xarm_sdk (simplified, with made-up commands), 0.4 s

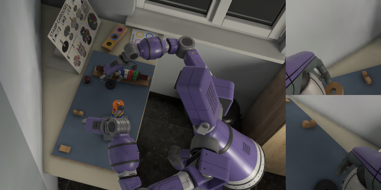R 604 -249 41, -6 13 -99, 91 42 0, 37, tips 15 11 113, 15 83 115, 6 44 74, -10 40 66. L 588 94 188, 5 -34 -94, -99 -12 -1, 19, tips 17 -23 107, 17 -69 107, 6 -45 64, -11 -42 57. Base. Camera 390 740 1539, 2 -54 -84, -97 -21 12
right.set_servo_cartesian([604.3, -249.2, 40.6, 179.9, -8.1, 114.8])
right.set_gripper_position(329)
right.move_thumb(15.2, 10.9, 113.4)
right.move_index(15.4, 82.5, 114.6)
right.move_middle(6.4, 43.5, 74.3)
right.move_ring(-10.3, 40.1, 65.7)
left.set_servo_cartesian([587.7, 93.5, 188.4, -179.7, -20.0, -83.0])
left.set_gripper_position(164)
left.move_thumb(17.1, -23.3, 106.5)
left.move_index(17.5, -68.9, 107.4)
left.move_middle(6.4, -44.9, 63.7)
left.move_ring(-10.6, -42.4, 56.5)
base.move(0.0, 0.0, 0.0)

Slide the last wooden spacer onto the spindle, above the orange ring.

right.set_servo_cartesian([604.5, -249.1, 40.0, 179.9, -8.1, 114.8])
right.set_gripper_position(330)
right.move_thumb(15.5, 10.7, 113.3)
right.move_index(15.4, 82.7, 115.2)
right.move_middle(6.4, 43.5, 74.4)
right.move_ring(-10.3, 40.1, 65.8)
left.set_servo_cartesian([548.8, 44.9, 267.4, -180.0, -20.1, -92.3])
left.set_gripper_position(28)
left.move_thumb(16.6, -25.8, 105.4)
left.move_index(18.2, -64.0, 105.8)
left.move_middle(6.4, -45.0, 63.8)
base.move(-0.2, 0.2, 0.0)
